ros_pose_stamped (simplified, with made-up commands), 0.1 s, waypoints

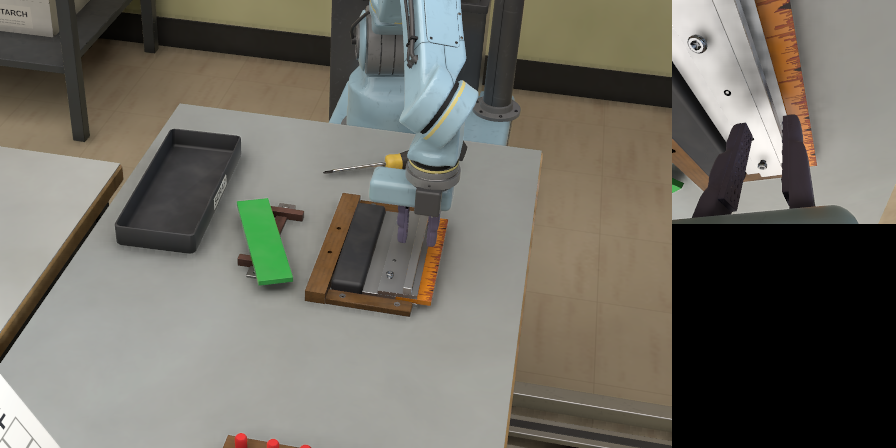R 589 141 46, 0 0 -100, -1 100 0, 27. Camera 1795 258 903, -80 -16 -57, -21 98 3
pose: {position: {x: 0.5895, y: 0.1410, z: 0.0464}, orientation: {x: -0.007, y: 1.000, z: 0.000, w: 0.002}}
gripper: {position: 0.0265}

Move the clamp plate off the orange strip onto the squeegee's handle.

pose: {position: {x: 0.5908, y: 0.1377, z: 0.0341}, orientation: {x: -0.007, y: 1.000, z: 0.000, w: 0.001}}
